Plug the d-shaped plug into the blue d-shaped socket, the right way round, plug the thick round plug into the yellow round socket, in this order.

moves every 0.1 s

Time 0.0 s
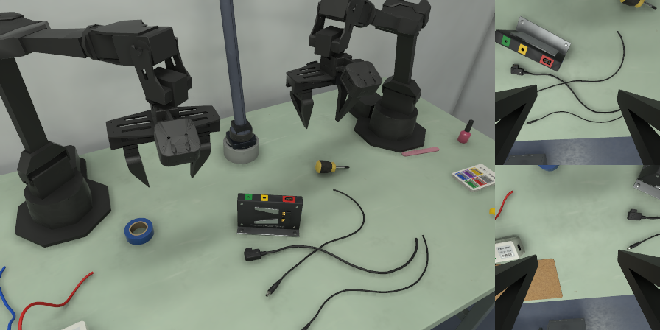C540 R470596352499600501593501536066 L538597393501600501593499536066

R499494500499500498471 L501490501498500502470
R502500501500497499500 L502495500500498502500
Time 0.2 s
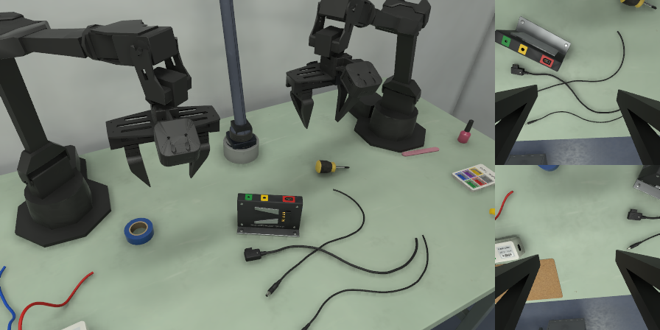C540 R470596352499600501593501536058 L538597393501600501593499536061

R508509503501493500500 L502501498503494502500
R514518505502487501500 L504508494507489503500
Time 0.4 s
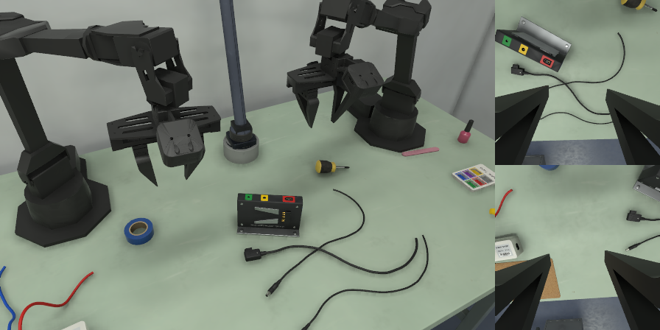C540 R471597352499600501592500539040 L538597393500600503592499538043

R519527507503482502500 L507514491510484504500
R523531509504478502500 L509516489511481506500
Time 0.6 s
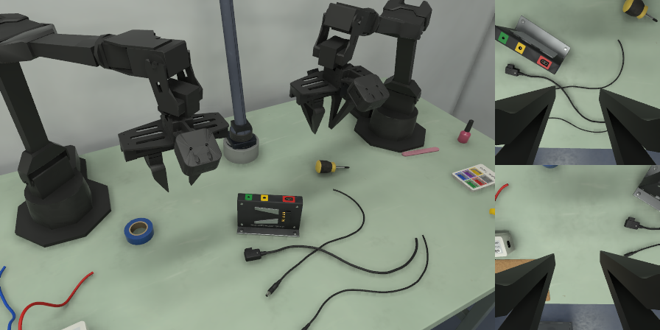C540 R474601353497600503588501548037 L539600392498600509589498546036

R525532510504476502500 L510514487511479507500
R527531510504475501500 L509515487512478508500
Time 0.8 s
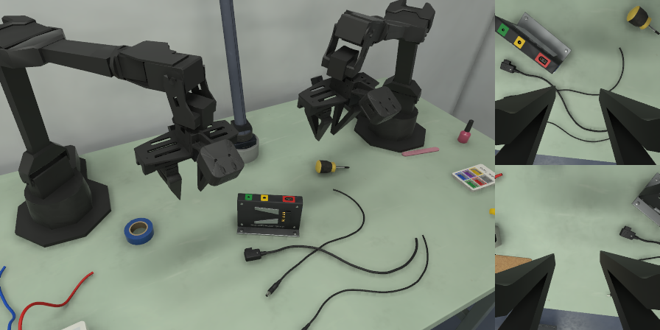C540 R478606355496600505580501559037 L540602390493599514583498556036

R529529509503475500500 L509516487512478508500
R529528507503475500500 L509516488513478508500
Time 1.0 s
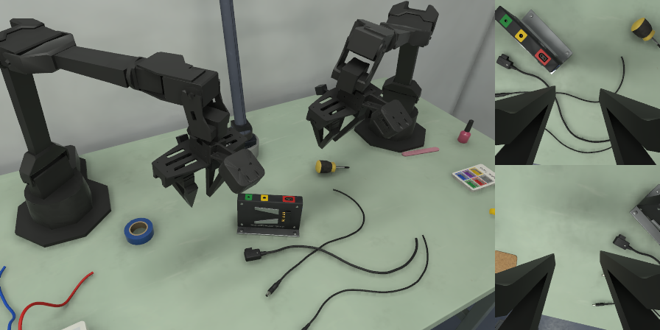C540 R482612356494600506571500570037 L541605388487597520576497565036

R529527507503475500500 L510517488513478507500
R528528507503475500500 L509517488513478507500
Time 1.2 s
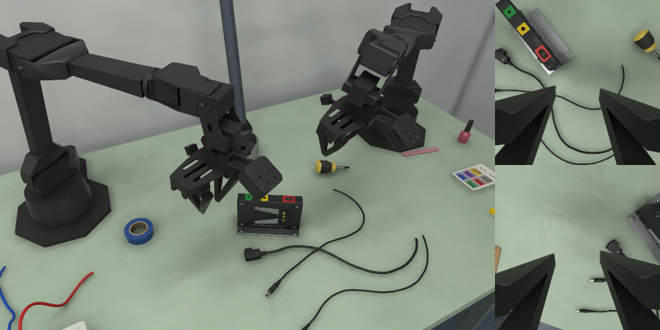C540 R486617357492599507561499579037 L543608386481595525568494573036

R528529507503475500500 L509517487513478507500
R529529507502475500500 L508516487512478508500
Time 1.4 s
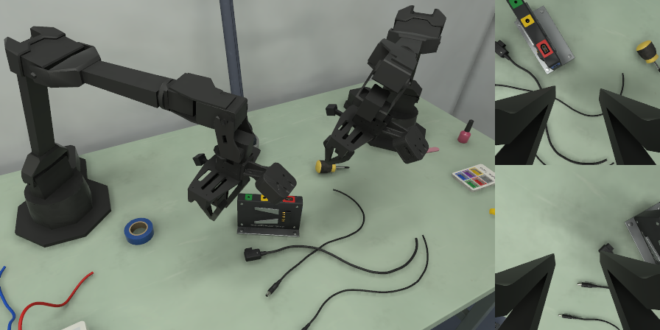C540 R489622358490599508550498587037 L544611385475592529559491580036

R529529506502474500500 L508516487512478508500
R528529506502474501500 L508515487512478508500
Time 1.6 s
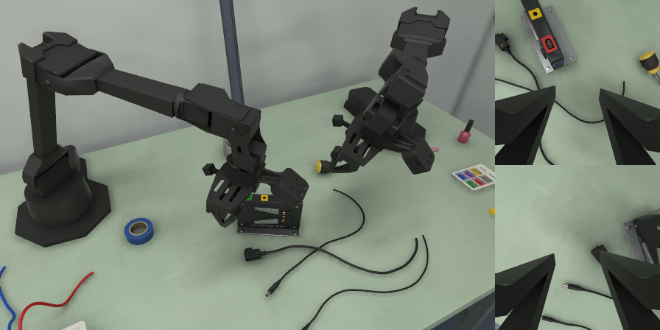C540 R493627360488599508537497593037 L545614383468589531550488586036

R528528507502474501500 L508515487513478508500
R528528507502475501500 L508514487513478507500
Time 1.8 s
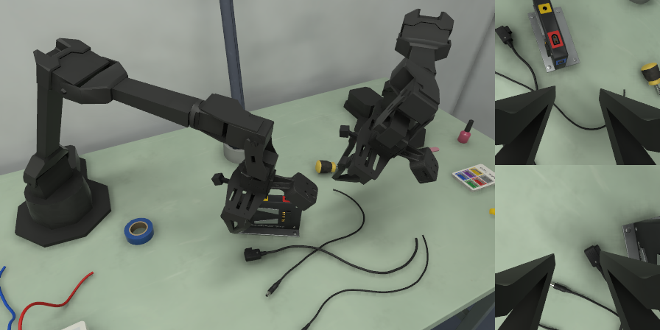C540 R497632361485599508524496597037 L546616381461586533540483590036

R528529507503475501500 L509514487513478507500
R527529507503476500500 L508514487513478507500
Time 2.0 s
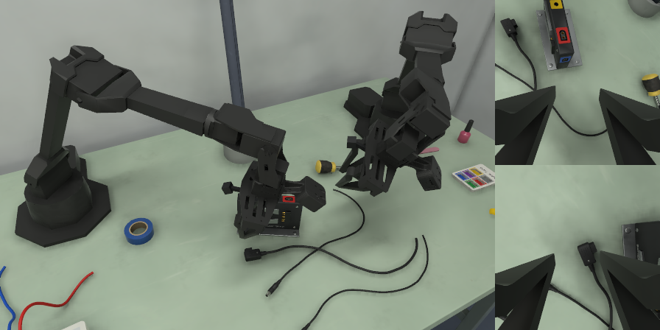C540 R501637362482598508511494599037 L548619379455582535530478593036

R525529507503476500500 L508514487512479507500
R521526506502478500500 L508513488511480507500
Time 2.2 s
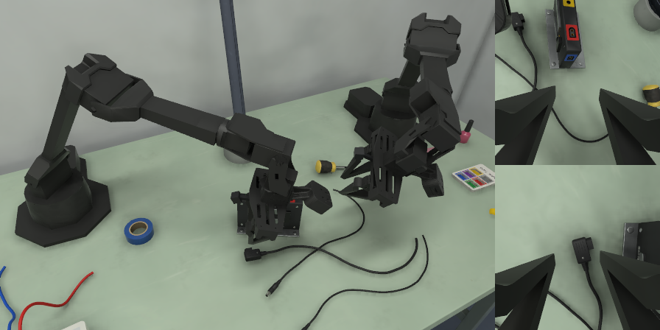C540 R504642363480598507498492600037 L549621377448578535521472594036

R518523505502481500500 L507510489509483506500
R514518503501484500500 L506507491508486505500
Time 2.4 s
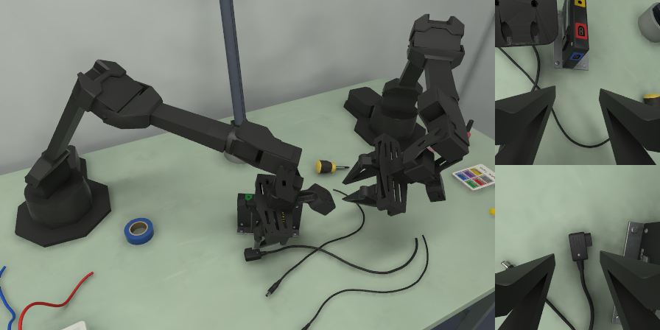C540 R506647364478597507488490599037 L550624375443575534513468594036

R511513501501488499500 L504505493506489504500
R509507500500492498500 L502503495504492503500
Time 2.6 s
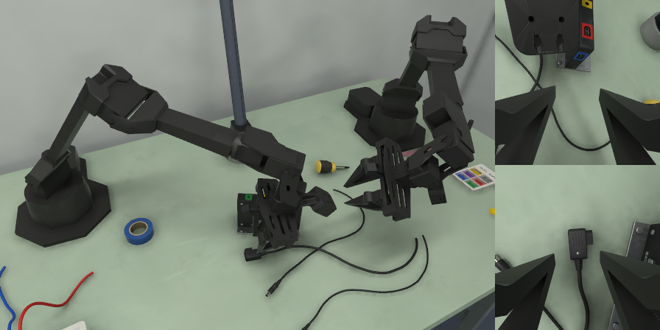C540 R507650364477597506482489598037 L551625374440573533509465593036

R507501500500495498500
hold
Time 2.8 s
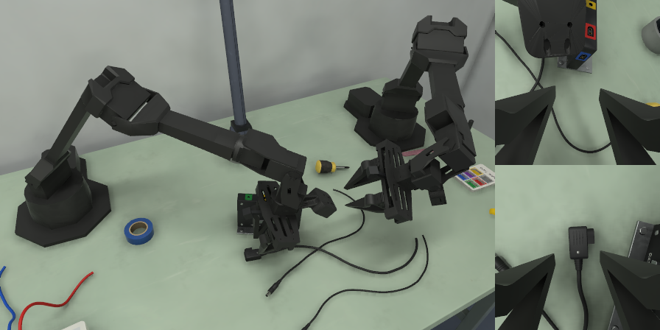C540 R507651364477597506480489597037 L551625374439572532507464593036

hold
hold
R505495501500501496500
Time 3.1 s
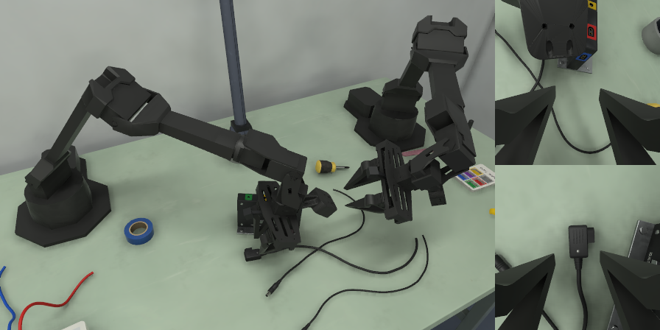C540 R507651364477597506479489597037 L551625374439572532507464593036

R505498502500503494500
R503506503501503494500
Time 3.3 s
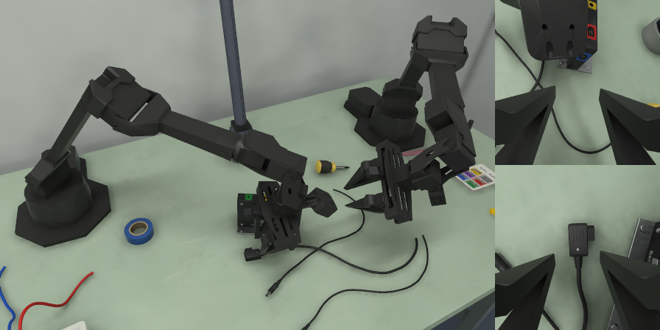C540 R508652365478597507480489597037 L551625374439572532507464593036

R500512502501503496500
R499511501
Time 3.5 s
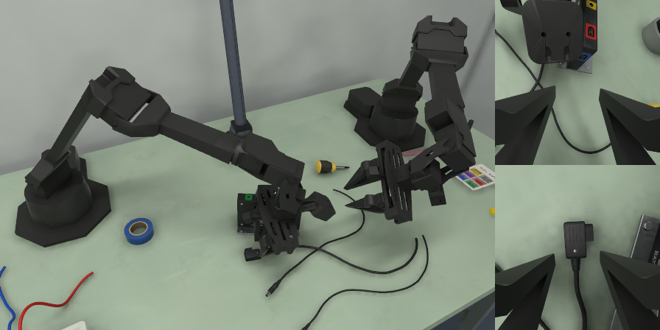C540 R508655365480598508481488597037 L551625374439572532507464593036

R499510500500501498500
R499507500
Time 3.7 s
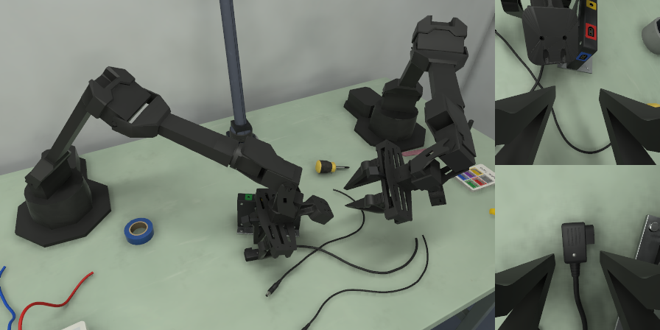C540 R507657365480598508481488597037 L551625374439572532507464593036

R499505500
hold
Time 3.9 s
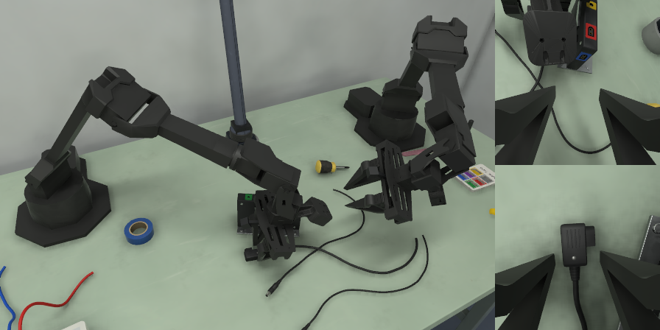C540 R507659366481598508481488598037 L551625374439572532507464593036

hold
R501499499
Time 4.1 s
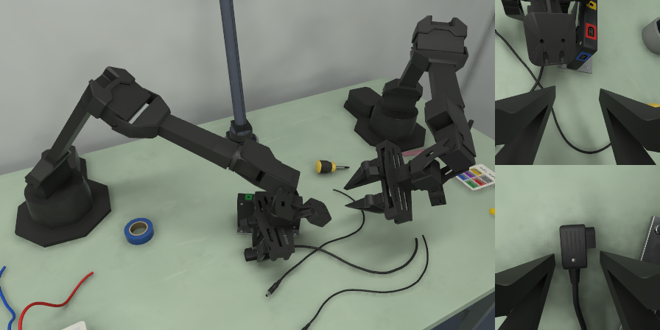C540 R507659366481598508481488598037 L551625374439572532507464593036

R501498499500501499463
hold
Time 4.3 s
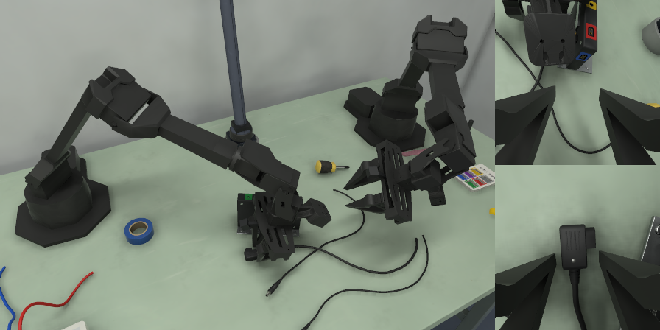C540 R507659366481598508481488598031 L551625374439572532507464593036

hold
hold
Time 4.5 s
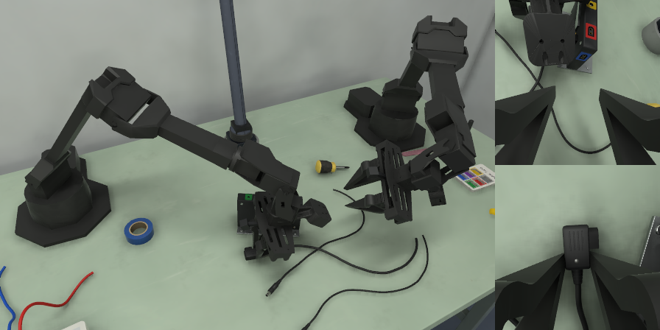C540 R507659366481598508481488598018 L551626374439572532507464593036

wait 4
R505478498498498497500
R508462497496494495500
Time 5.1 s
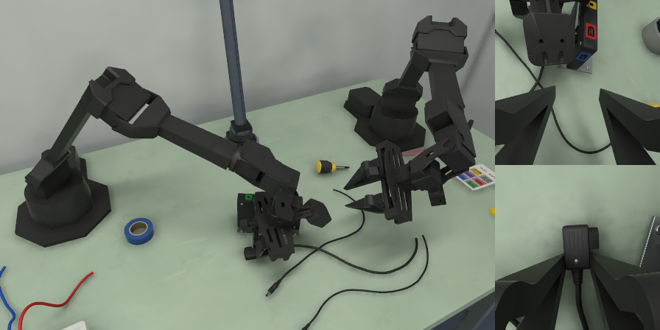C540 R507659366480598508482488598018 L551626374439572532507464593036

R510454497493488495500
R512452497491482494500
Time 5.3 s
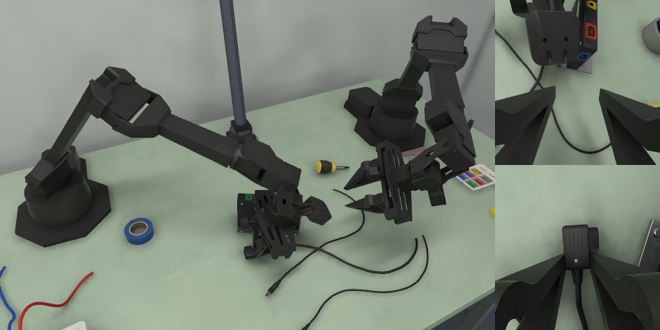C540 R507657365479598506477489597018 L551626374439572532507464593036

R514453497490479494500
R514458497490477495500
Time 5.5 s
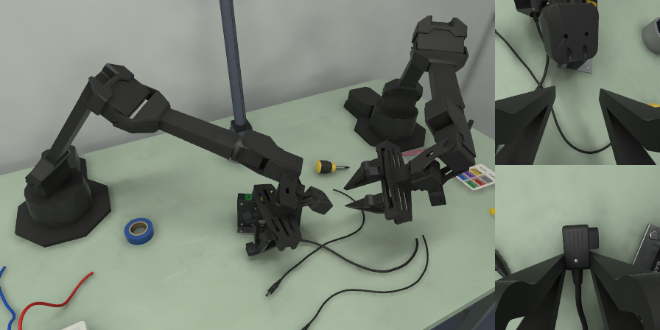C540 R508653365479598499467494594018 L551626374439572532507464593036

R514468497490477498500
R514477498491477500500 L500496499
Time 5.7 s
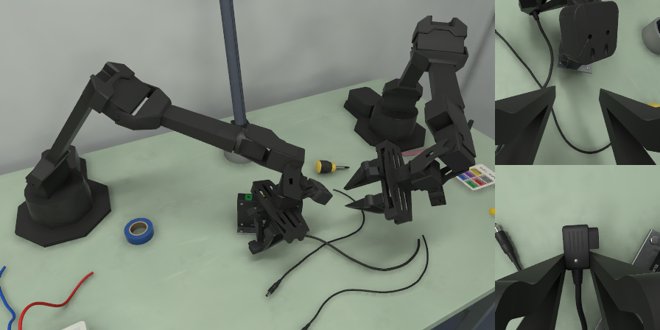C540 R509651364479598493455497589018 L551626374439572532507464593036

R515481498491477500500
R516486498491477501500
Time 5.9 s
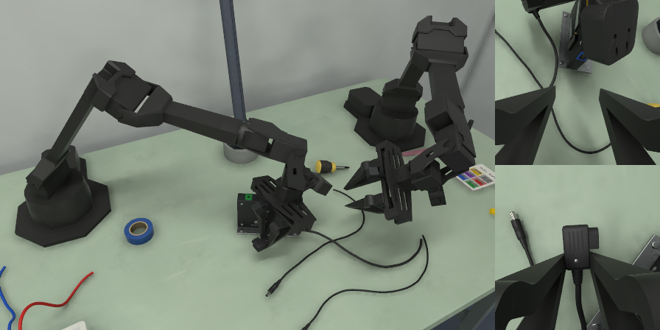C540 R511648364480597486445501583018 L551626374439572532507464593036

R517488497491476501500
R518487498491476501500 L500496499500499501500
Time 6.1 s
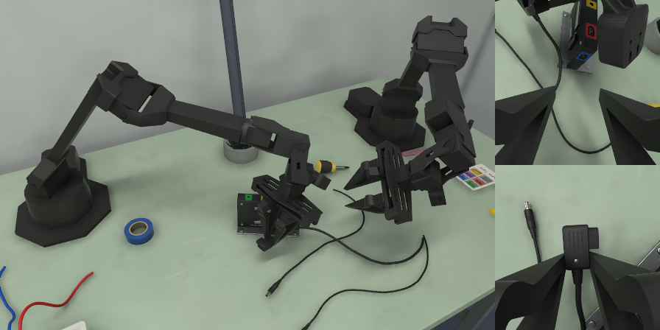C540 R513648364481596479434503575018 L551626374439572532507464593036

R520485498491476500500 L500494496502497502500
R521483498491476499500 L500493492505494504500
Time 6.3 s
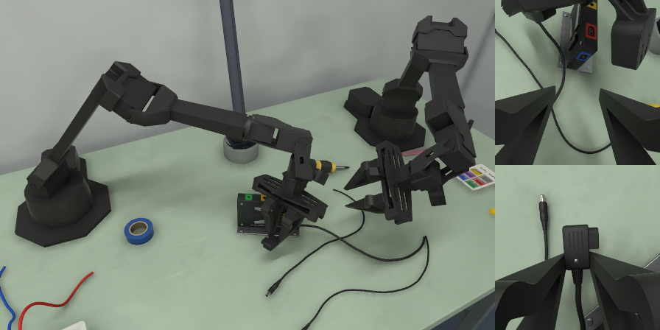C540 R515647363482595473425505566018 L551626374438572533506463593036

R522482497491476498500 L500492486509491505500
R522480497490477498500 L500491481511488507500
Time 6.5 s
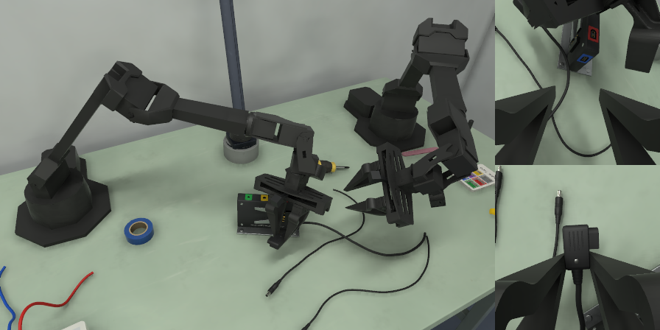C540 R518645363486593467417507556018 L551626373436569533503459591036

R523472498490477496500 L500492479513486507500
R523463498490477495500 L499493478515484508500
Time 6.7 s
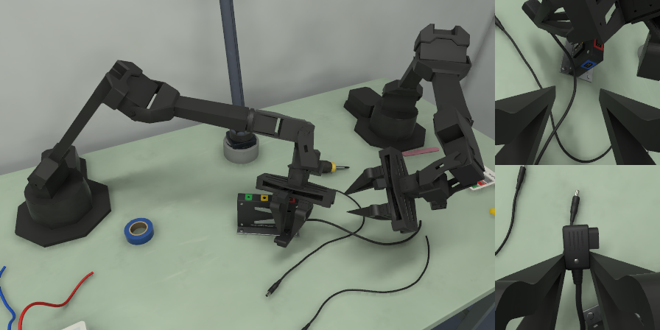C540 R520643363490592461411509545018 L551626370431564534498452588036

R522462499490476495500 L499493477515484508500
R520461498490476496500 L499492476515484508500
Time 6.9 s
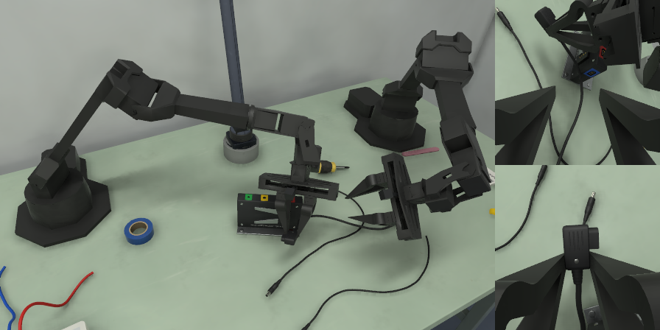C540 R523642362494590456406510533018 L551626367426559533492444582036

R519461498490476495500 L500492475515484508500
R518460498490477495500 L499492475515483508500
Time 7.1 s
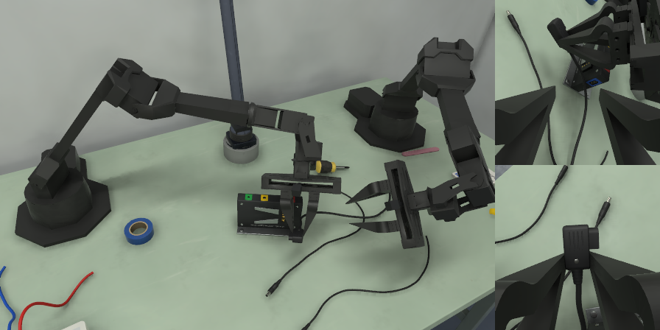C540 R526640362499588452403510520018 L550626363422553531487436576036

R518461498490477495500 L499493477515483508500
R518462499490477496500 L497493479514483508500
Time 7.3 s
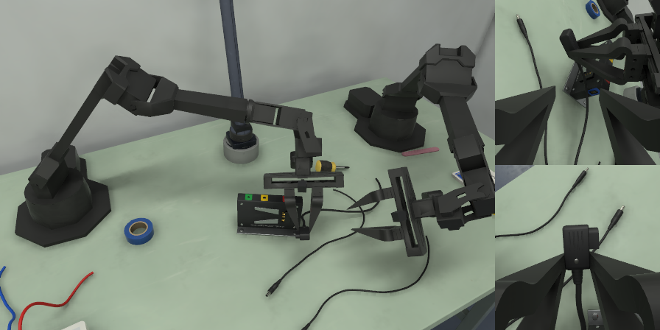C540 R528638362505585448401511507018 L550626360417548529483429568036

R518462499491477496500 L495495483514483508500
R518462499491478496500 L494496486515484508500
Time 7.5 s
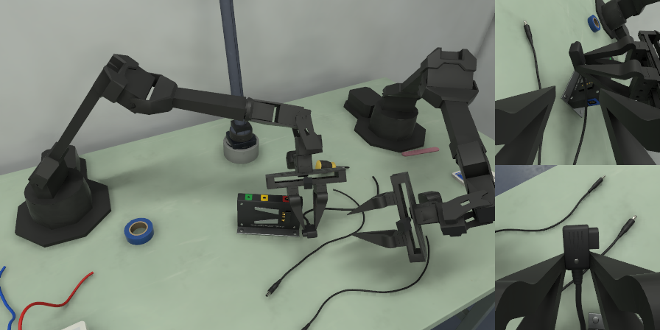C540 R531637362512584447401508491018 L550626357413543525480423561036

R516462499492480495500 L493499490514486507500
R514463499493483495500 L493499493513488506500
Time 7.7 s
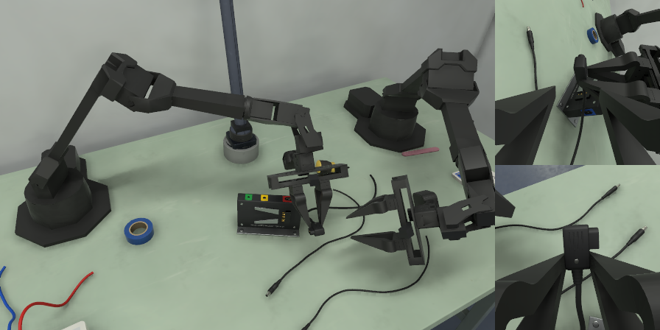C540 R533636361516581444402508483018 L549626356410538522478418553036

R512465499494486495500 L494495495509490505500
R509466500495489495500 L495490496506492504500
